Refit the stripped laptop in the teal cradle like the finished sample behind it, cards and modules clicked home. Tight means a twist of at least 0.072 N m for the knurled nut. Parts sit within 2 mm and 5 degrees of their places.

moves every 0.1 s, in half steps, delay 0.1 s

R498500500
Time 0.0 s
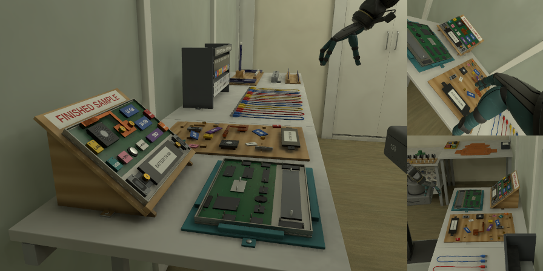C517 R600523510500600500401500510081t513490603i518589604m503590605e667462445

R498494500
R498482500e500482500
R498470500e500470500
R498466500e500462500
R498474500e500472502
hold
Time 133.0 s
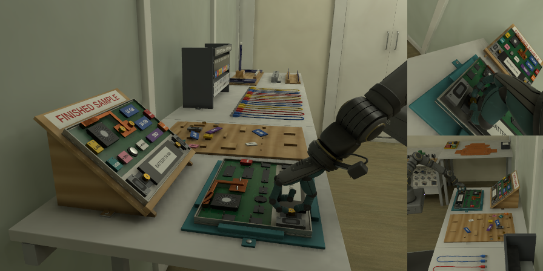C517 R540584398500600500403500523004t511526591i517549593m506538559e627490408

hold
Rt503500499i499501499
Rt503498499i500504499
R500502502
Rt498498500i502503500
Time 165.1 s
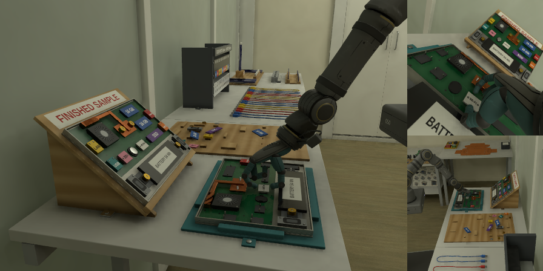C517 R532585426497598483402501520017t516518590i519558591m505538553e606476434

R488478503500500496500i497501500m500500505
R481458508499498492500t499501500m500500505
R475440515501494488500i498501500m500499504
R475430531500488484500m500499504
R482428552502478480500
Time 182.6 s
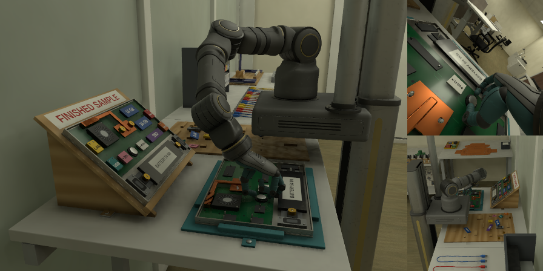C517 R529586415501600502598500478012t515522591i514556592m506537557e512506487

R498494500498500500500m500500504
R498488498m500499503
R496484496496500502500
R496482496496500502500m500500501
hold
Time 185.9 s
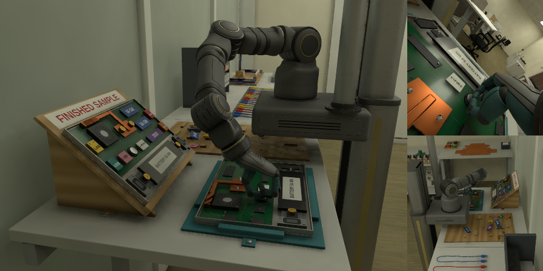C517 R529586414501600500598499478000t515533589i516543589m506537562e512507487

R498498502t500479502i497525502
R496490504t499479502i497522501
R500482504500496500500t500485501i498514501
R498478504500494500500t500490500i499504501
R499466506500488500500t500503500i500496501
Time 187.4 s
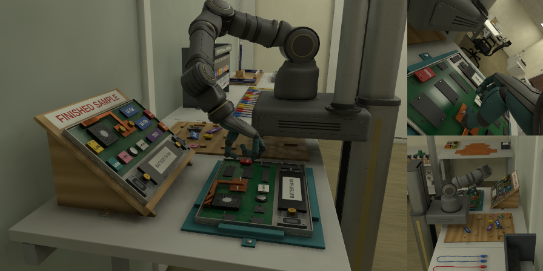C517 R520573447499600499596500472019t514518591i514561592m506537562e509488523

R458492684500572498500
R458492684500582500500
R458492684502592500500
R458492684502600500500
R458492684502608500500
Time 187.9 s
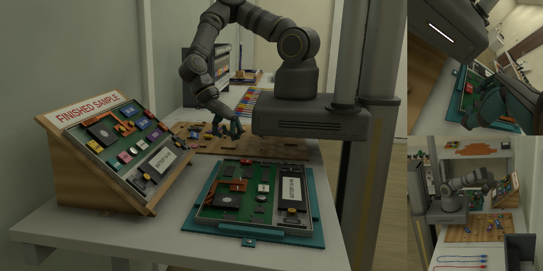C517 R512572481499600499570500429019t514518591i514561592m506537562e527478555

R457492680502610500500
R459492676502610500500
R463492657500602500500
R469494636500590500500
R475496603500570500500
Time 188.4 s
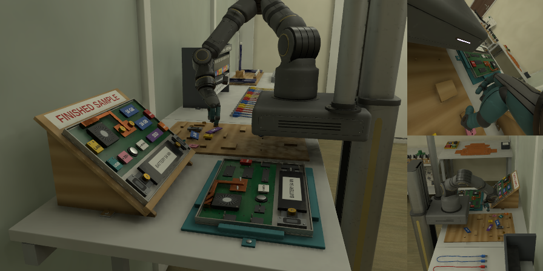C517 R505570514499600500508500400019t514518591i514561592m506537562e554473568

R484496574502550500500
R489498543502530500500
R494498523
hold
hold
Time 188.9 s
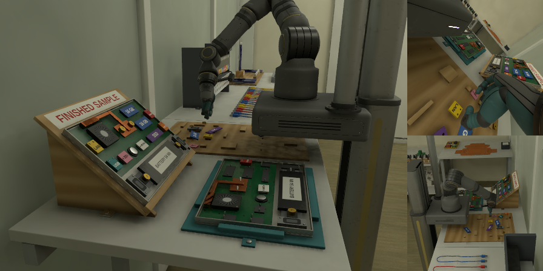C517 R502570526500600500480500402019t514518591i514561592m506537562e561471569

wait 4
R498502498
hold
hold
hold
R500506500
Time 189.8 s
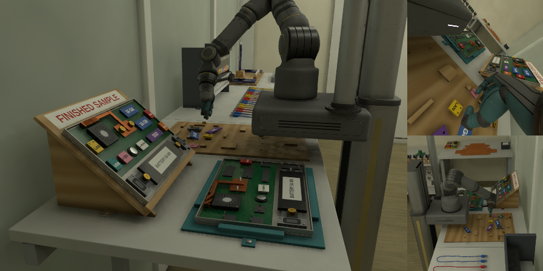C517 R502570526500600501479500402019t514518591i514561592m506537562e561472569

R500516500
R500530500
R500544500
R500552500498500498500
R500556500
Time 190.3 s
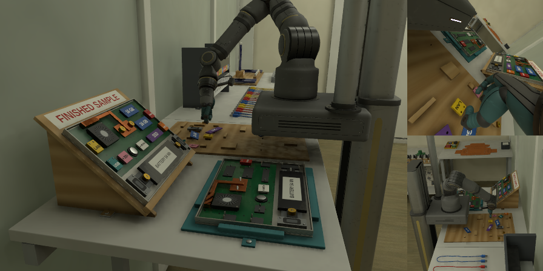C517 R502576526500600500480500402019t514518591i514561592m506537562e558475571

R500554500
R500550500
R500540500
R500530500
R500518500
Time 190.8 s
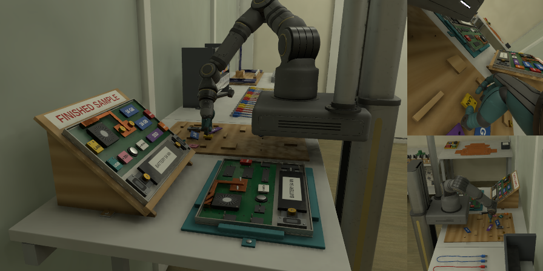C517 R502585526501600499480499402019t514518591i514561592m506537562e554481574

R500510500
hold
hold
hold
Rt500501500i501497500
Rt500503500i501495500
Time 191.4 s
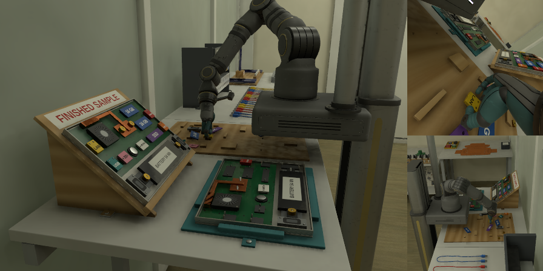C517 R502586526500600500480500402018t514518591i514561592m506537562e553482574

Rt500503500i501495500
Rt500504500i500495500
Ri500495500
Rt500503500i500495500
Rt500500499i501498499
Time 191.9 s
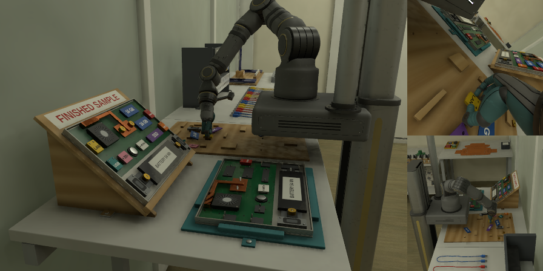C517 R502586526500600500480500402011t514522591i514554592m506537562e553482574

Rt500502498i501497498m500500499
Rm500500497
Rt500505498i500495498
Ri501494498m500500497
Rt501505498i501493497
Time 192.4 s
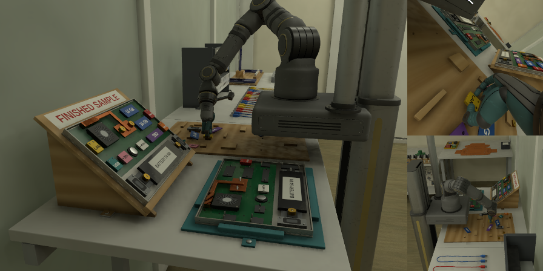C517 R502586526500600500480500402011t514522590i515554592m506537559e553482574

Ri501492497m500500498
hold
Rt500507497i501491496m500500498
R500500500500498500500
R500492502t500508497i502490495m500500498
R500482500500494500500
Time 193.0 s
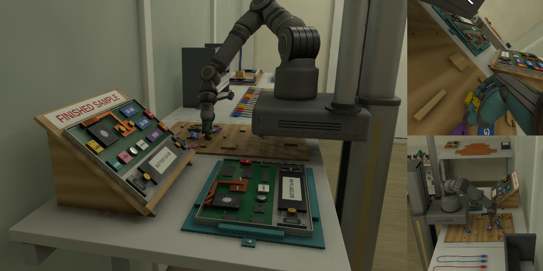C517 R502586526500600500480500402011t514522591i514554592m506537556e553482574

R500466496500488500500t501509496i502489495m500500498
R500454486500482500500
R502450464500476500500
R503452437500472500500m500501499
R507464399500468498500
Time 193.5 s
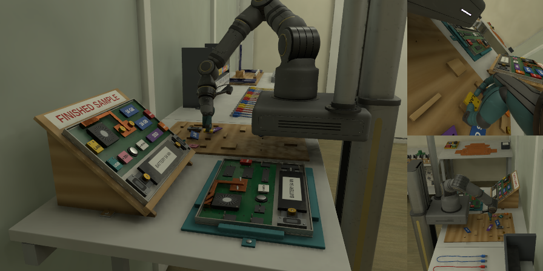C517 R502579523500600500489500401011t515522591i515554592m506537554e553477571

R509478366500466498500
R513488340500466498500
R515494321500468498500
R514496313500470498500
R515498309500474496500
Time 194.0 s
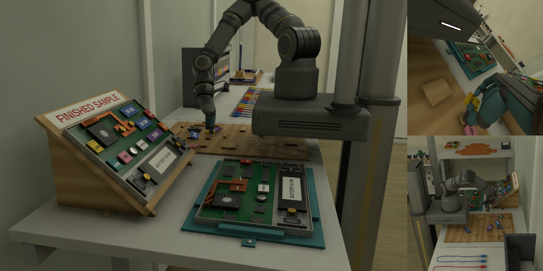C517 R504575496501600501511500401011t515522591i515554592m506538553e536475560

R515498307500480496500
R517498305
R517498305500496498500
R517498305500504498500
R515498305500510498500
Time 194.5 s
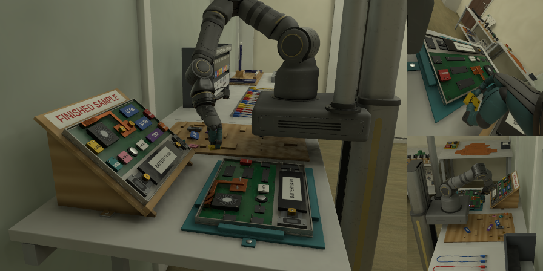C517 R506575460504600502522501402011t515522591i515554592m506538553e517476535

R515496305498518498500
R515496305498524498500
R515496307498530500500
R514496315500534500500
R511496328498536500500
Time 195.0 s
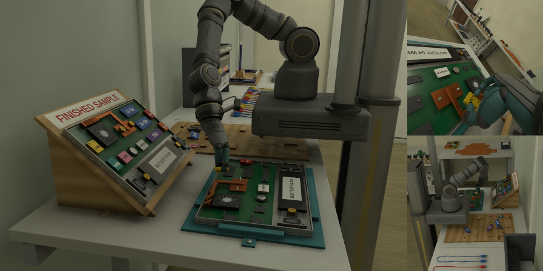C517 R509575423506600502509501400011t515522591i515554592m506538553e516477503

R510498354498538500500
R507504383498536500500
R503518421498532500500
R499530452498528500500
R497534476498522502500
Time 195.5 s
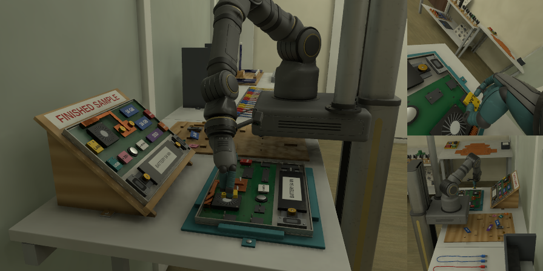C517 R511577398507600500487501401011t515522591i515554592m506538553e525480482

R497532490498516502500
R498520498
hold
hold
hold
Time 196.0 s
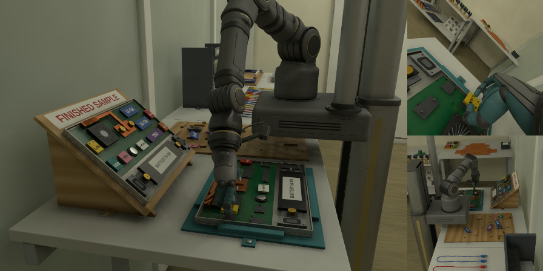C517 R511582396506600499478500402011t515522591i515554592m506538553e527481478

R500500502
hold
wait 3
R500498504t499509496
hold
hold
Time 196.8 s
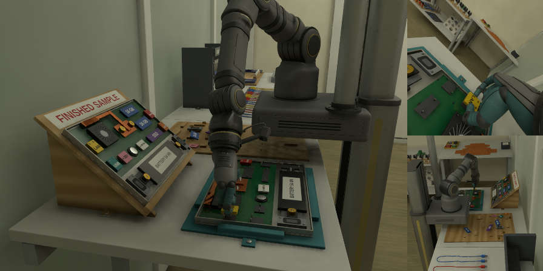C517 R511582396506600499478500402011t514522591i515554592m506538553e527481478

hold
hold
R500500502504504500500
R500502500508506499500
R500504500508506499500
